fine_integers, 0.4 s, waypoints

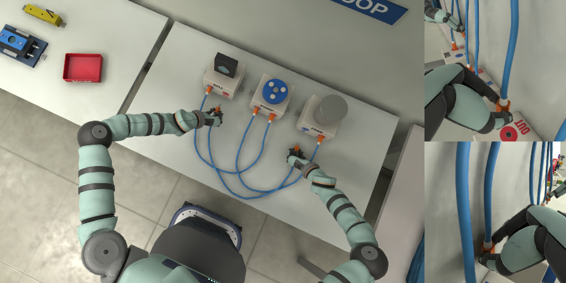R 595 -175 13, 74 4 -67, -17 98 -13, 3, tips 13 28 104, 14 51 105, 5 36 59. L 599 165 59, 75 8 -65, 1 99 14, 5, tips 14 -27 104, 13 -51 106, 6 -38 52. Base. Camera 287 47 1214, 17 7 -98, 41 -91 0
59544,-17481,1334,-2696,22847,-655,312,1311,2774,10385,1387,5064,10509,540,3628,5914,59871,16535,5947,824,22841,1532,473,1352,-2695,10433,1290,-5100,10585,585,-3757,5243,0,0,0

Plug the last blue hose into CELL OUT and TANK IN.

59599,-17113,5110,-1106,23065,-1368,0,1317,3484,10185,1399,4371,10310,541,3635,5553,59891,16475,5966,828,22848,1539,0,1368,-3482,10220,1400,-4257,10346,584,-3763,5241,18,-3,1
